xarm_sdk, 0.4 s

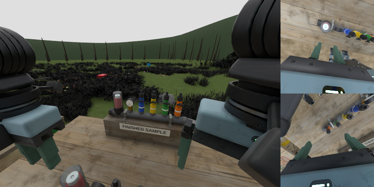R 298 -128 322, 0 0 -100, 57 82 0, 110. L 350 204 299, 0 0 -100, -20 -98 0, 38. Base. Camera 217 0 501, 93 0 -37, 0 -100 0
right.set_servo_cartesian([298.4, -128.2, 321.6, 179.9, -0.1, 145.4])
right.set_gripper_position(847)
left.set_servo_cartesian([349.8, 204.1, 299.4, -180.0, 0.0, -11.3])
left.set_gripper_position(295)
base.move(0.0, 0.0, 0.0)

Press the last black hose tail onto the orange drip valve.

finish()
